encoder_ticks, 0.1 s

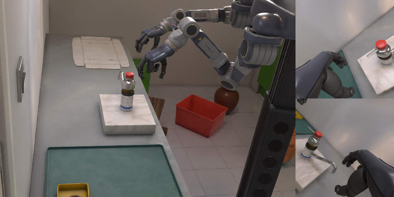R joints 84 77 -98 103 103 -33 -33, 496 -262 253, 27 21 -94, 74 58 34, 59, tips 15 10 124, 24 84 126, 6 84 125, -10 40 67, -22 40 59. L joints -79 50 59 117 -60 -93 2, 433 83 286, 1 0 -100, -95 -30 -1, 60, tips 15 -9 124, 24 -85 125, 7 -85 125, -10 -40 66, -22 -39 59. Torso joints 694. Base. Camera 375 1434 884, 4 -89 -46, -99 -11 11
3008,2919,936,3221,3216,1672,1667,59,15,10,124,24,84,126,6,84,125,-10,40,67,-22,40,59,1154,2613,2723,3381,1368,995,2067,60,15,-9,124,24,-85,125,7,-85,125,-10,-40,66,-22,-39,59,694,0,0,2048

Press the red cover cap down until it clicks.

3007,2918,936,3220,3216,1673,1667,60,15,9,124,24,84,126,6,85,126,-10,41,66,-21,40,59,1155,2612,2723,3385,1367,990,2061,61,15,-9,124,24,-84,125,7,-85,125,-10,-40,66,-22,-39,59,694,0,0,2048
